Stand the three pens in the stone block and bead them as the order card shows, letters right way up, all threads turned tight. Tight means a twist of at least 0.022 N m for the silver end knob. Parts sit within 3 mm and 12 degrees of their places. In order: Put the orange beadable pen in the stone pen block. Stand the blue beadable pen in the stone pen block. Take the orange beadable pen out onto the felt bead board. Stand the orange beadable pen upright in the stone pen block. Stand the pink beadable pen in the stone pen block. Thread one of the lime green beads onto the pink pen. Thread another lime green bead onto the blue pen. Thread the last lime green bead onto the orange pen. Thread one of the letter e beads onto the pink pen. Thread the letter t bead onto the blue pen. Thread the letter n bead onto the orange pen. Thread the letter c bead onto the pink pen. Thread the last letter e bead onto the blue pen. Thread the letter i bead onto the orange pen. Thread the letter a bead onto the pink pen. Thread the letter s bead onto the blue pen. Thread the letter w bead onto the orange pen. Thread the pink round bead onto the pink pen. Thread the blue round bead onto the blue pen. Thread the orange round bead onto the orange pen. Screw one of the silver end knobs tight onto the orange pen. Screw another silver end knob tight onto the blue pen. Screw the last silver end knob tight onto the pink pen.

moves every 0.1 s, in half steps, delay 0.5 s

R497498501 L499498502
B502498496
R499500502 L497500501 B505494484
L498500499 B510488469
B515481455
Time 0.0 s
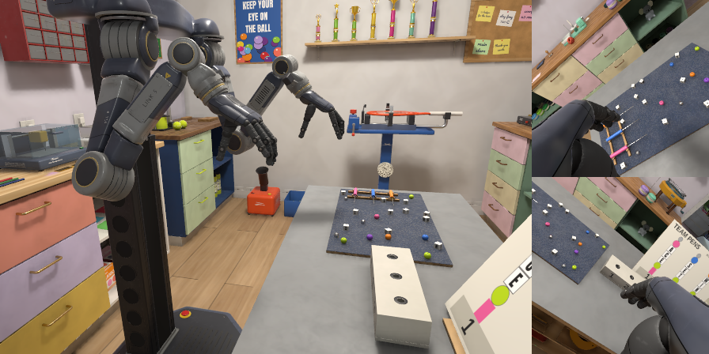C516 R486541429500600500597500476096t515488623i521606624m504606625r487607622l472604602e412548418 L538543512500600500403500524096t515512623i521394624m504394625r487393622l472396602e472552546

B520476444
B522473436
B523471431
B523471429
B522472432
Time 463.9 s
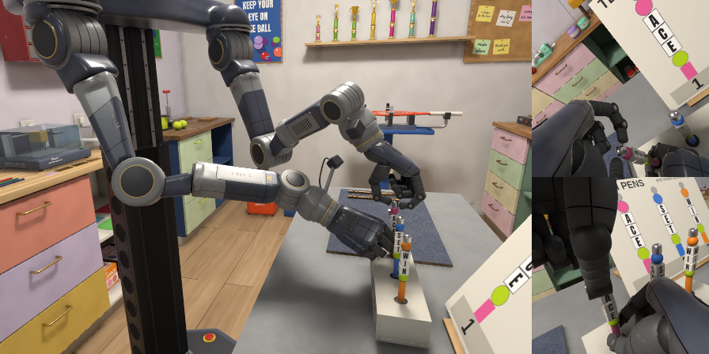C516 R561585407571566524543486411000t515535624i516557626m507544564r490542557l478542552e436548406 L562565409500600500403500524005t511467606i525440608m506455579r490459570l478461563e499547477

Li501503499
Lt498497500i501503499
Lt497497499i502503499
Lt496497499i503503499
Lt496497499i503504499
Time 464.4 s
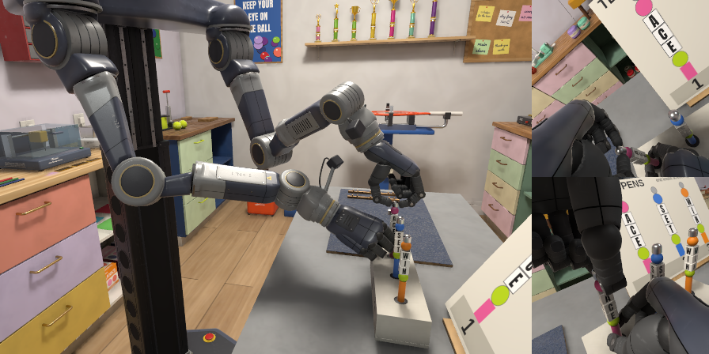C516 R561585407571566524543486411000t515535624i516557626m507544564r490542557l478542552e436548406 L562564409500600499403500524004t519467606i518442608m506455579r490459570l478461563e499547477

Lt497496499i503504499
Lt497496499i502504499
Lt498495499
Lt498499500i502501500
Rt501508498 Lt497502500i504498500
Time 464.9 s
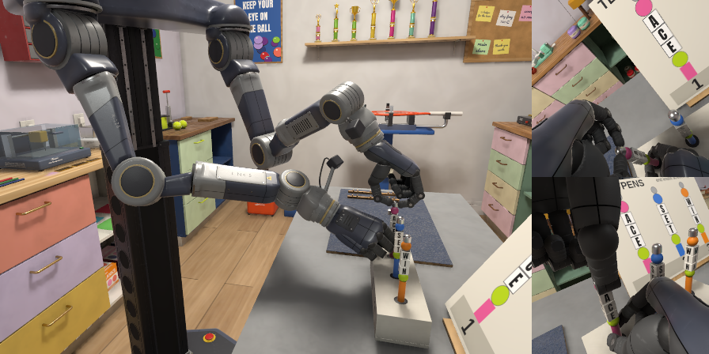C516 R561585407571566524543486411000t515535624i516557626m507544564r490542557l478542552e436548406 L562564409500600499403500524002t514466607i521443609m506455579r490459570l478461563e499547477

Lt497503500i504497500
Lt500502500i501496500
Lt505502500i496496500
Lt509503500i492496500
Lt509503500i491497500
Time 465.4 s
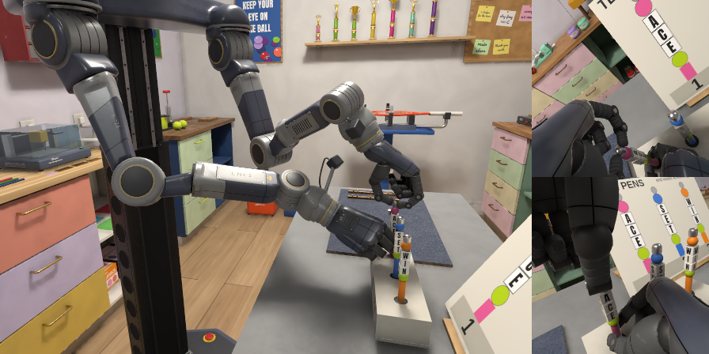C516 R561585407571566524543486411000t515535624i516557626m507544564r490542557l478542552e436548406 L562564409500600499403500524000t509464607i526445609m506455579r490459570l478461563e499547477

Lt506501500i494500500
Lt503498499i498503499
Lt501496499i500506499
Lt500496499i501506499
Lt499497500
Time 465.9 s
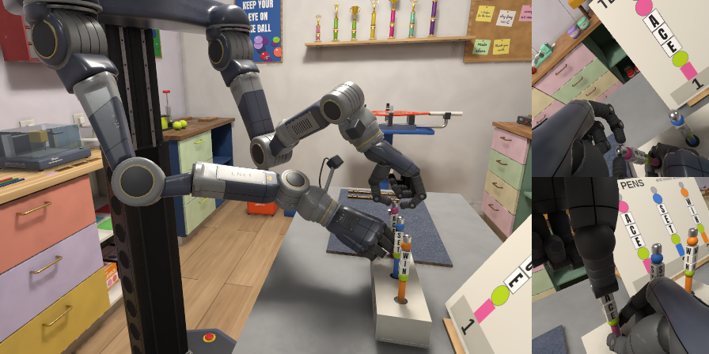C516 R561585407571566524543486411000t515535624i516557626m507544564r490542557l478542552e436548406 L562564409500600499403500524007t515468607i522439609m506455579r490459570l478461563e499547477

Lt498498500
Lt497498500i501503499
Lt497497499i503503499
Lt496497499
Lt496496499i503504499
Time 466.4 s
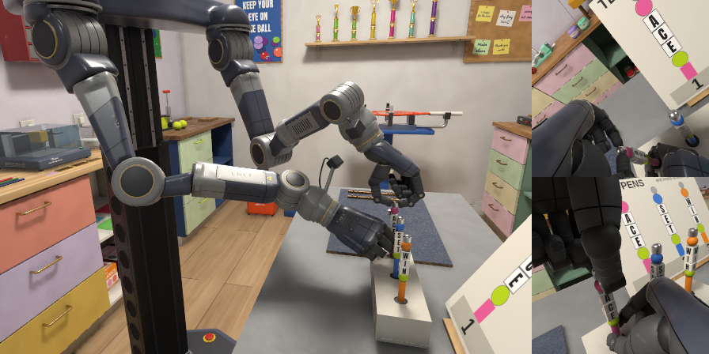C516 R561585407571566524543486411000t515535624i516557626m507544564r490542557l478542552e436548406 L562564409500600499403500524003t519467606i519443609m506455579r490459570l478461563e499547477

Lt497496499i503504499
Lt498495499i502504499
hold
Lt497501500i502500500
Lt496503500i503497500
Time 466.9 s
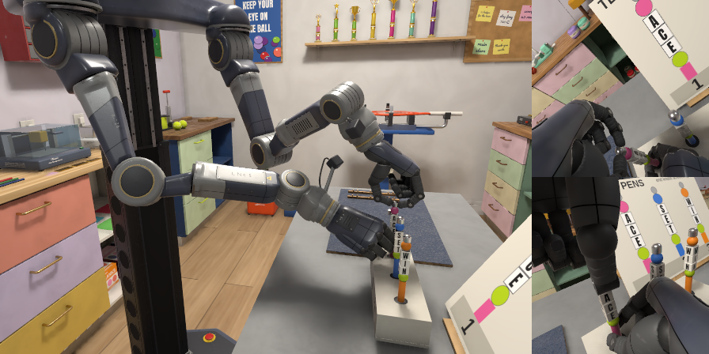C516 R561585407571566524543486411000t515535624i516557626m507544564r490542557l478542552e436548406 L562564409500600499403500524002t514466607i522443609m506455579r490459570l478461563e499547477

Lt498503500
Lt503503500i499495500
Lt508503500i494495500
Lt510503500i490496500
Lt508501500i493499500
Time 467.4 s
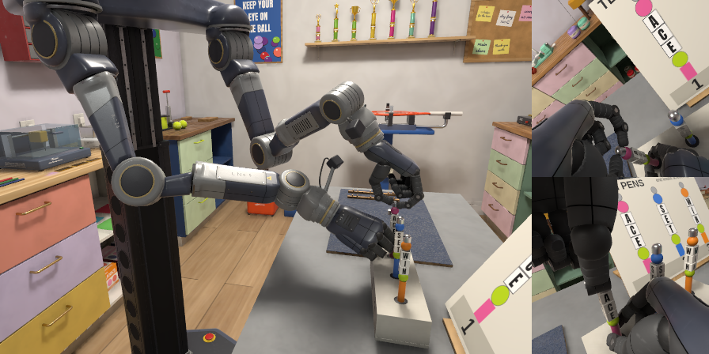C516 R561585407571566524543486411000t515535625i516557626m507544564r490542557l478542552e436548406 L562564409500600499403500524000t509464607i526445609m506455579r490459570l478461563e499547477

Lt504499500i497502499
Lt501497500i500505499
Lt500496499i500506499
Lt499497499
Li500503499
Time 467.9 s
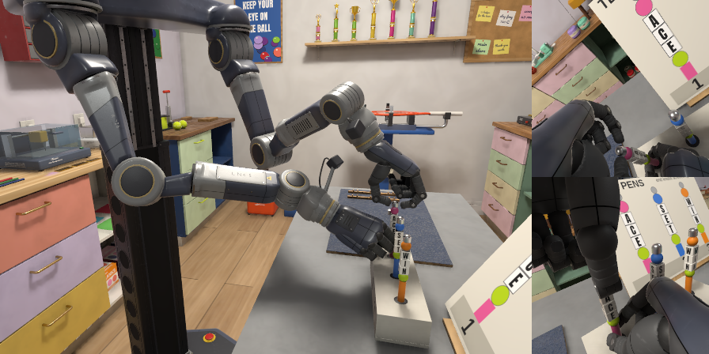C516 R561585407571566524543486411000t515535624i516557626m507544564r490542557l478542552e436548406 L562564409500600499403500524008t516469606i520438609m506455579r490459570l478461563e499547477

Lt498497499i501503499
Lt497497499i502503499
Lt496497499i503503499
Lt496496499i504504499
Lt496496499
Lt497496499i502504499
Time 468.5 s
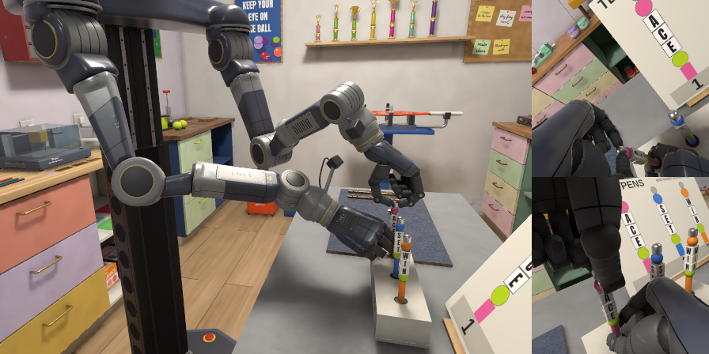C516 R561585407571566524543486411000t515535624i516557626m507544564r490542557l478542552e436548406 L562564409500600499403500524003t518467606i518443608m506455579r490459570l478461563e499547477

Lt498496499i501504499
Lt498499500i502501500
Rt500508497i501493498 Lt497502500i504498500
Li503496500
Lt500503500i500496500
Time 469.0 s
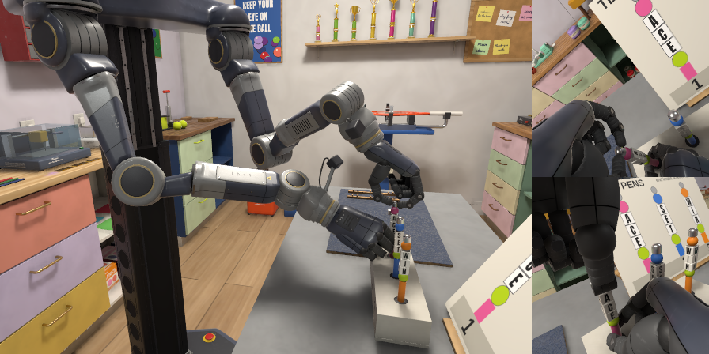C516 R561585407571566524543486411000t515535625i516557626m507544564r490542557l478542552e436548406 L562564409500600499403500524001t512465607i523444609m506455579r490459570l478461563e499547477

Lt506503500i495495500
Lt509503500i491496500
Lt510502500i492497500
Lt506500500i496501500
Lt502498500i499504500
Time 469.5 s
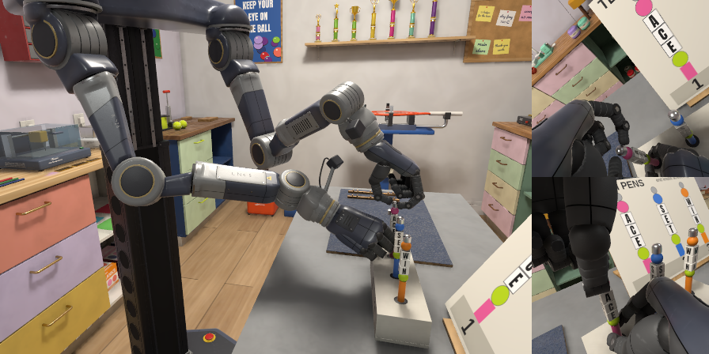C516 R561585407571566524543486411000t515536624i516557626m507544564r490542557l478542552e436548406 L562564409500600500403500524001t508466606i528443609m506455579r490459570l478461563e499547477

Lt500496499i500506499
Lt499496499i500505499
hold
Lt498498500i501503499
Lt497498500i502503499
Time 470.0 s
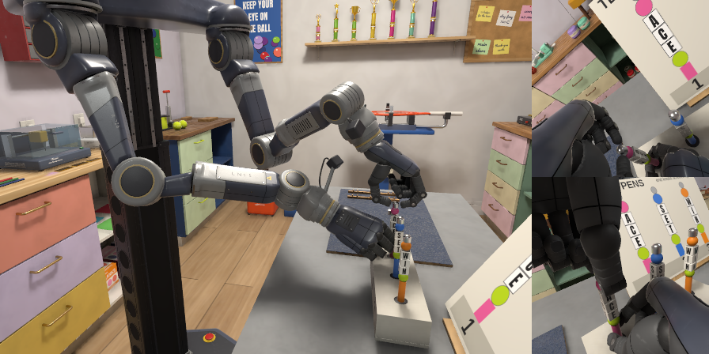C516 R561585407571566524543486411000t515536624i516557626m507544564r490542557l478542552e436548406 L562564409500600499403500524007t519469607i519438609m506455579r490459570l478461563e499547477

Lt497497499i503503499
Lt496497499i503504499
Lt497496499i503504499
Lt497496499i503505498
hold
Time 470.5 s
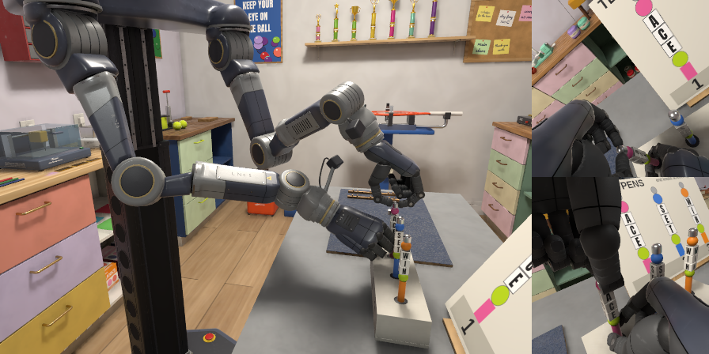C516 R561585407571566524543486411000t515536624i516557626m507544564r490542557l478542552e436548406 L562564409500600499403500524003t517466607i519442609m506455579r490459570l478461563e499547477

Lt498499500i502502500
Lt497501500i502499500
Lt496503500i502497500
Lt499503500i501496500
Lt504503500i497496500
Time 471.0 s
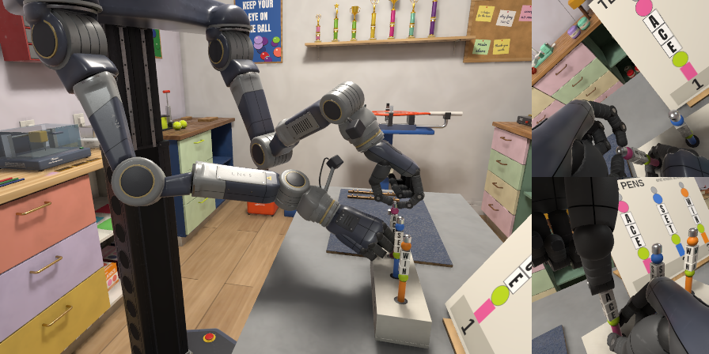C516 R561585407571566524543486411000t515536624i516557626m507544564r490542557l478542552e436548406 L562564409500600499403500524000t511464606i525445609m506455579r490459570l478461563e499547477

Lt509503500i493496500
Lt510502500i491497500
Li494499500
Lt503499500i497502500
Lt501497499i500505499
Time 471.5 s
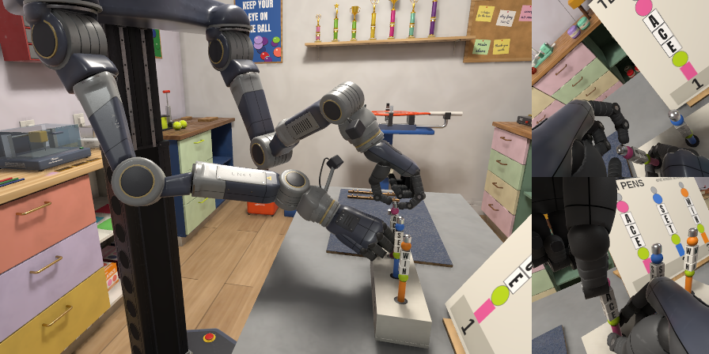C516 R561585407571566524543486411000t515536624i516557626m507544564r490542557l478542552e436548406 L562564409500600499403500524003t508466606i528442609m506455579r490459570l478461563e499547477

Lt500496500i501506499
Lt499497500
hold
Lt498498499i501503499
Lt497497499i502503499
